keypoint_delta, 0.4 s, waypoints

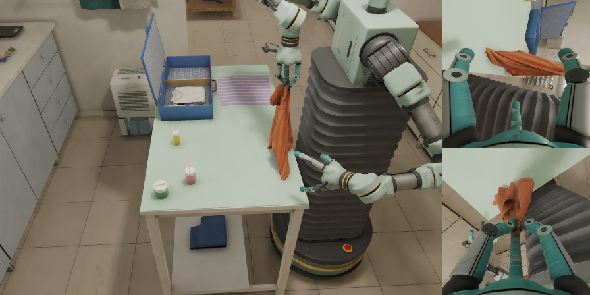R 235 686 1136, 2 100 -4, 88 0 47, 0, tips 0 -4 147, 3 9 147, -10 4 149. L 304 881 894, -58 34 74, -58 -81 -8, 142, tips 0 83 146, 71 -41 147, -71 -41 146. Base. Camera 1855, 0 66 75, 100 1 0

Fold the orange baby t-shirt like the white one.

R500496493456500478543500524t500531476i467474463m541479460 L500500500t500500500i499500500m500500500 B500500500
